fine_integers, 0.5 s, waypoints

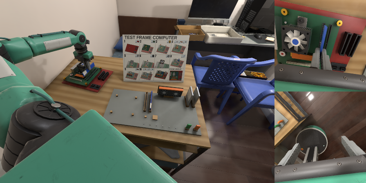R 441 -235 284, 0 0 -100, 0 -100 0, 110. L 417 747 79, 0 -1 -100, 37 -93 1, 5. Base. Head 40 47. Camera 114 53 573, 52 44 -73, 64 -77 0
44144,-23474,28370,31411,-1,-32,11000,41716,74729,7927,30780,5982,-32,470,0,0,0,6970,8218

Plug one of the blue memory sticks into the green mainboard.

44149,-23501,28361,31419,2,-21,11000,41639,74889,7026,30889,6003,1,45,1,5,1,6968,8218
